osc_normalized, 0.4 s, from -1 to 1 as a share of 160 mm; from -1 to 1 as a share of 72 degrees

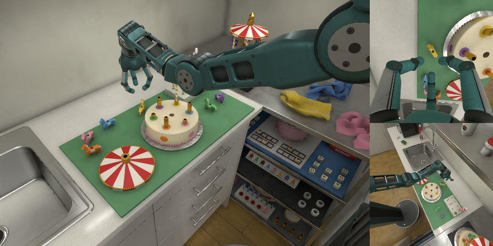R 703 -34 142, 1 -7 -100, -92 39 -3, 36, tips 0 -26 152, 23 13 152, -23 13 152. Base. Camera 30 408 654, 51 -55 -66, -71 -70 2

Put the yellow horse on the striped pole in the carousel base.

[-0.001, 0.000, -0.233, 0.000, 0.000, 0.000, 0.51, 0.000, 0.000, 0.000, 0.000, 0.000, 0.000, 0.000, 0.000, 0.000, 0.000, 0.000, 0.000]
